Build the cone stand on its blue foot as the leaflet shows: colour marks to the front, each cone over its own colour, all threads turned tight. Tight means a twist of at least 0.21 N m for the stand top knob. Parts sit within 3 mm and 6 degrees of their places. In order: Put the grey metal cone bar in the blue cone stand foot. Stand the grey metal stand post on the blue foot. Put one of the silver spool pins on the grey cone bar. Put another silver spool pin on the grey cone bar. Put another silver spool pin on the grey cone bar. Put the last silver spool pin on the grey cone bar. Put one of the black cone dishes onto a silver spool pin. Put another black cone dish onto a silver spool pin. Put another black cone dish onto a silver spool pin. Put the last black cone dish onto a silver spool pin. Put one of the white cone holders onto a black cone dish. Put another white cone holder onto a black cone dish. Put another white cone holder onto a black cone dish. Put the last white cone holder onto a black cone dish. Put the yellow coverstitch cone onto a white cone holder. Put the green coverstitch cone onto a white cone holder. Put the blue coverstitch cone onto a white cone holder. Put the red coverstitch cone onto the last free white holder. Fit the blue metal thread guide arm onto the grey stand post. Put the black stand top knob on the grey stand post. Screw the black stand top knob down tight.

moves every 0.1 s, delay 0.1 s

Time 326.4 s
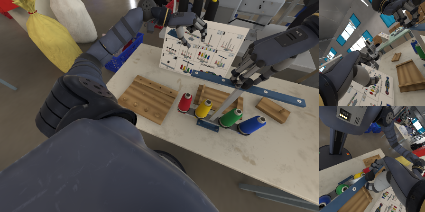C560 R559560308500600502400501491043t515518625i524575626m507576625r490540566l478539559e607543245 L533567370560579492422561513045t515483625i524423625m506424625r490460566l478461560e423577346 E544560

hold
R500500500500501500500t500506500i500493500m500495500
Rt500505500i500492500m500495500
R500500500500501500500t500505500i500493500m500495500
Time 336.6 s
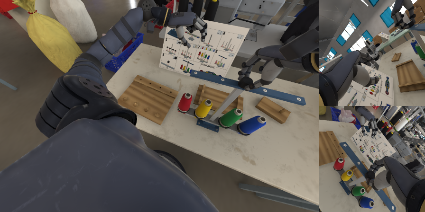C560 R559560308500600502497498600022t517530624i523567625m506566625r490543556l478542551e615525224 L533567370560579492422561513045t515483625i524423625m506424625r490460566l478461560e423577345 E544560

R499498499
Rt503537482
hold
R500499500
R500499500500510500500
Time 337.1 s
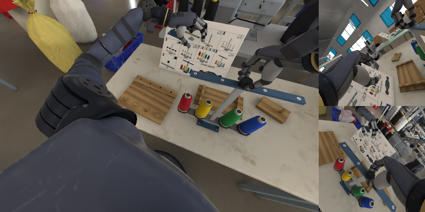C560 R559560307500600502497498600022t517530624i523567625m506566625r490543556l478542551e615525224 L533567370560579492422561513045t515483625i524423625m506424625r490460566l478461560e423577345 E544560

R500499500500530500500
R499498500500535500500
R499498500501520500500
R500498500501506500500
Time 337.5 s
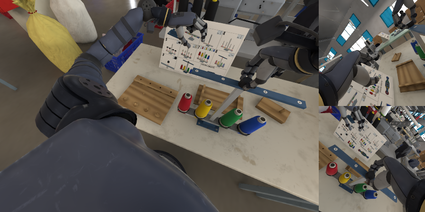C560 R559560307500600502533498594022t516530624i523567625m506566625r490543556l478542551e612520228 L533567370560579492422561513045t515483625i524423625m506424625r490460566l478461560e423577345 E544560

hold
hold
hold
R499499500500521500500e488484513
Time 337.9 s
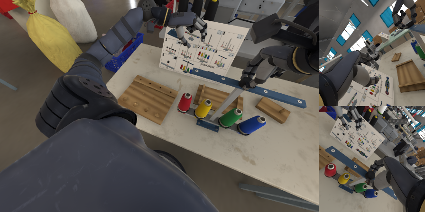C560 R559560307500600502535498594022t516530624i523567625m506566625r490543556l478542551e611519229 L533567370560579492422561513045t515483625i524423625m506424625r490460566l478461560e423577346 E544560

R500499500500539501500
R499499500500529500500
hold
R501499499500502500500
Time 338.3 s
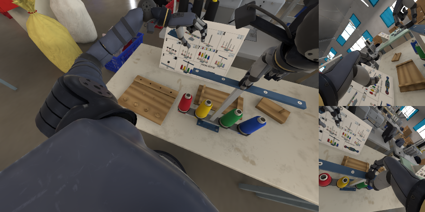C560 R559560307500600502567498574022t515530624i523567625m506567625r490543556l478542551e606514236 L533567370560579492422561513045t515483625i524423625m506424625r490460566l478461560e424577345 E544560

hold
hold
R499499501500509500500
R499499501500516500500
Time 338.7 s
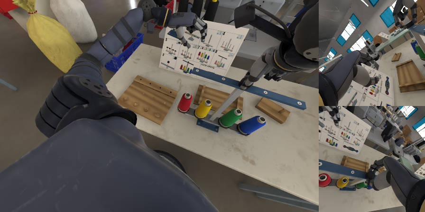C560 R559560307500600502569499573022t515530624i523567625m506566625r490543556l478542551e605513236 L533567370560579492422561513045t515483625i524423625m506424625r490460566l478461560e423577346 E544560

R500499500500512500500
hold
hold
hold
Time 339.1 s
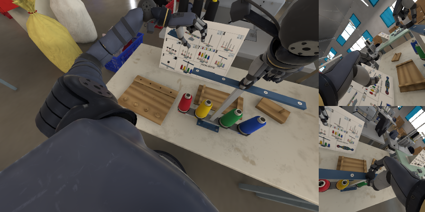C560 R559560307500600502578499562022t515530624i523567625m506567625r490543556l478542551e602512240 L533567370560579492422561513045t515483625i524423625m506424625r490460566l478461560e423577345 E544560

hold
hold
hold
R501499500
hold
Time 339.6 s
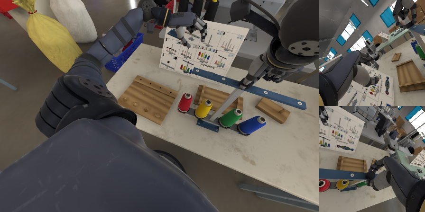C560 R559560307500600502578499562022t515530624i523567625m506567625r490543556l478542551e602512240 L533567370560579492422561513045t515483625i524423625m506424625r490460566l478461560e423577345 E544560

hold
hold
R500499500500509500500e491490504
R500499500500516500500e484480505
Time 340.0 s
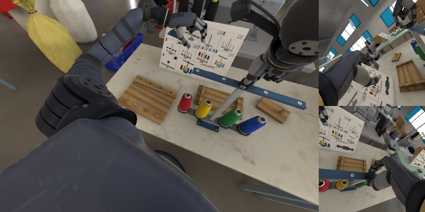C560 R559560308500600502579499561022t515530624i523567625m506567625r490543556l478542551e602512240 L533567370560579492422561513045t515483625i524423625m506424625r490460566l478461560e423577345 E544560

R499499501501512500500
hold
R501499500500501500500
R501499499
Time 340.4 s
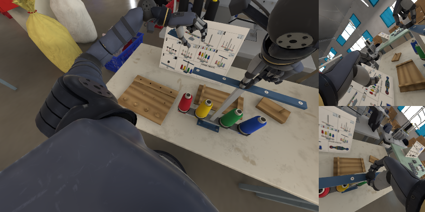C560 R559560308500600502587499549022t513530624i523566625m506567625r490543556l478542551e598507241 L533567370560579492422561513045t515483625i524423625m506424625r490460566l478461560e424577345 E544560

Rt508537483
R499499500500503500500
R500499500500510500500e490489504
R500499500500515500500e484481504
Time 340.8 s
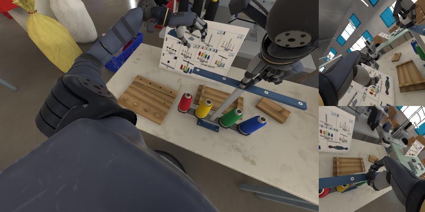C560 R559560308500600502589499546022t513529624i523566625m506567625r490543556l478542551e598507242 L533567370560579492422561513045t515483625i524423625m506424625r490460566l478461560e423577346 E544560

R500499500500510500500
hold
R501499500500501500500
Rt509537483
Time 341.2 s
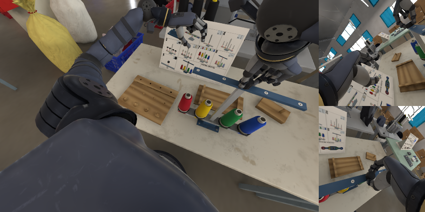C560 R559560308500600502593499536022t513529624i523566625m506567625r490543556l478542551e594502243 L533567370560579492422561513045t515483625i524423625m506424625r490460566l478461560e423577345 E544560

hold
R499499500500504500500
R500499500500512500500e487489504
R500499500501515500500e483483503
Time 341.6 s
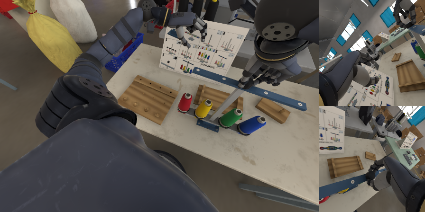C560 R559560308500600501595500531022t513529624i523566625m506567625r490543556l478542551e593502243 L533567370560579492422561513045t515483625i524423625m506424625r490460566l478461560e423577346 E544560

R500499500501509500500t510537483
hold
hold
hold
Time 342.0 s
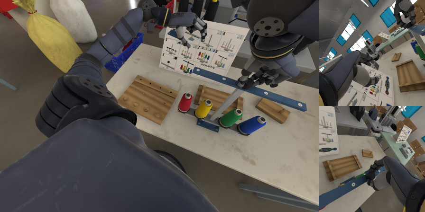C560 R559560308500600502598499520022t513529624i523566625m507567625r490543556l478542551e589498244 L533567370560579492422561513045t515483625i524423625m506424625r490460566l478461560e423577346 E544560

R500499500500502500500
R500499500500509500500
R500499500500516500500e486493506
R500499500500512500500t511538482m499480490
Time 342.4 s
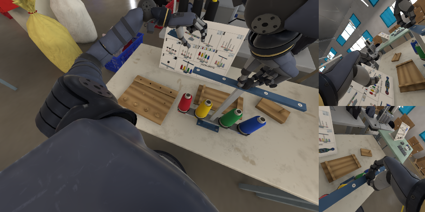C560 R559560308500600502599500512022t513529624i523566625m507567625r490543556l478542551e588498245 L533567370560579492422561513045t515483625i524423625m506424625r490460566l478461560e423577346 E544560

hold
R501499500
hold
Rt513538482
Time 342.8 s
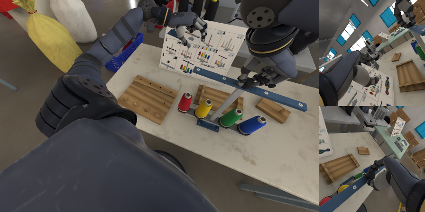C560 R559560308500600502600500505022t513529624i524566625m507567625r490543556l478542551e585496246 L533567370560579492422561513045t515483625i524423625m506424625r490460566l478461560e423577346 E544560

R500499500500503500500
R500499500500511500500e490493503
R500499500500516500500e482487504
R500499500500511500500
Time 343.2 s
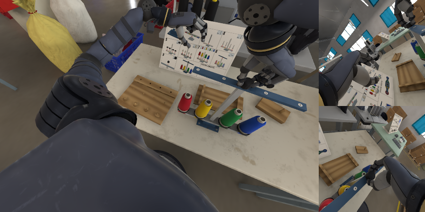C560 R559560308500600502600500495022t513529624i524566625m508567625r490543556l478542551e583495247 L533567370560579492422561513045t515483625i524423625m506424625r490460566l478461560e423577346 E544560

hold
Rt514538482
hold
Rt511528489i498486495m498485493
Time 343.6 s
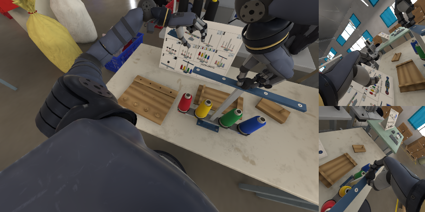C560 R559560308500600502599500490022t513529624i524566625m508567625r490543556l478542551e580493247 L533567370560579492422561513045t515483625i524423625m506424625r490460566l478461560e423577345 E544560

Rt503508498i499496499m499495499
R501499500500500500500t500499500i500501500m500501500
Rt500498500i499503500m501502500
Rt501498500i500504500m501504500
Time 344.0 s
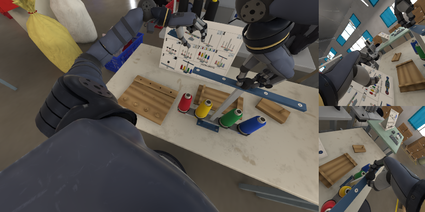C560 R559560308500600502600500490025t511527624i524567625m507568625r490543556l478542551e581493247 L533567370560579492422561513045t515483625i524423625m506424625r490460566l478461560e423577345 E544560

Rt501496500i500504500m500504500
Rt502486500i500512500m499512500r500499502l500500503
Rt502489500i500509500m499508500r500498506l501498505
Rt502493500i500506500m499505500r500498504l501497506
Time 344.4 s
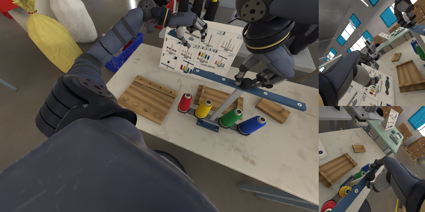C560 R559560308500600502599500490042t513519624i524575625m507576625r490543557l478542552e581493247 L533567370560579492422561513045t515483625i524423625m506424625r490460566l478461560e423577345 E544560

Rr500498506l500499503
Rr500499505l500500502
Rr500499505l500500502
Rr500500502
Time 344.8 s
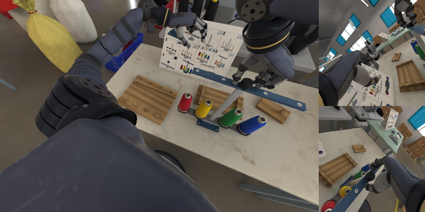C560 R559560308500600502599500490049t514515624i524578625m507579625r490540564l478540557e581493247 L533567370560579492422561513045t515483625i524423625m506424625r490460566l478461560e423577345 E544560

Rr500500501
R500501499l501500501
hold
hold
R500498500t500499500i500501500m500501500l500499501
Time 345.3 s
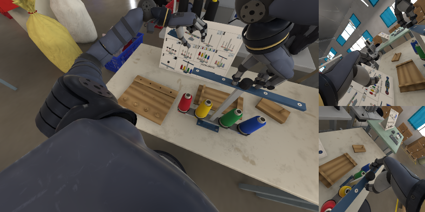C560 R559560307500600502599500490049t514515624i524578625m507579625r490540566l479540559e581493247 L533567370560579492422561513045t515483625i524423625m506424625r490460566l478461560e423577345 E544560

R500490500t501494500i500506500m500506500
R501482499
R505480498
R511482498
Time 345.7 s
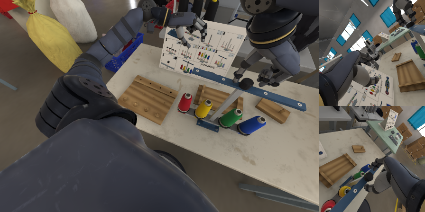C560 R559556307500600502599500490057t515511624i524583625m507583625r490540566l479539560e580492246 L533567370560579492422561513045t515483625i524423625m506424625r490460566l478461560e423577345 E544560

R524486497e509495485
R536488496
R539491494
R537494494
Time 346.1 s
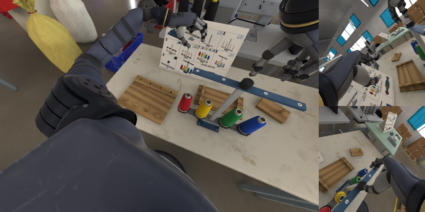C560 R569550306500600502599500490060t515509624i524584625m507584625r490540566l479539560e585490240 L533567370560579492422561513045t515483625i524423625m506424625r490460566l478461560e423577345 E544560

R529497496
R520498497
R512499498e502498493
R507500499e497494495
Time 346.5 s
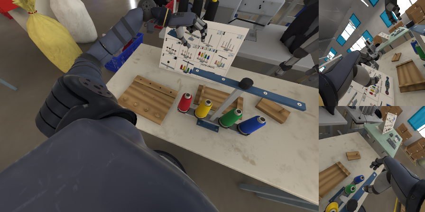C560 R582548304500600502599500490060t515509624i524584625m507584625r490540566l479539560e591492233 L533567370560579492422561513045t515483625i524423625m506424625r490460566l478461560e423577345 E544560

hold
hold
hold
hold
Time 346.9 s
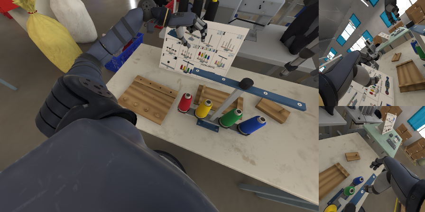C560 R584548304500600502599500490060t515509624i524584625m507584625r490540566l479539560e590490232 L533567370560579492422561513045t515483625i524423625m506424625r490460566l478461560e423577346 E544560

hold
hold
hold
hold
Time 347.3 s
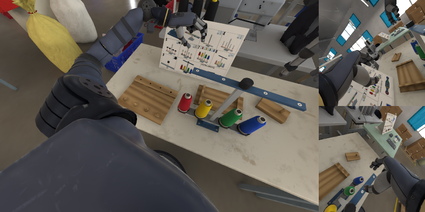C560 R584548304500600502599500490060t515509624i524584625m507584625r490540566l479539560e590490232 L533567370560579492422561513045t515483625i524423625m506424625r490460566l478461560e423577345 E544560

hold
hold
hold
hold
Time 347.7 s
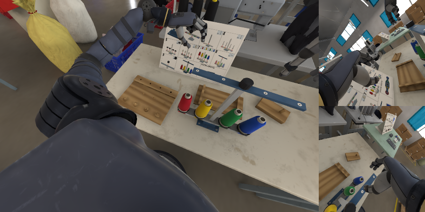C560 R584548304500600502599500490060t515509624i524584625m507584625r490540566l479539560e590490232 L533567370560579492422561513045t515483625i524423625m506424625r490460566l478461560e423577345 E544560

done
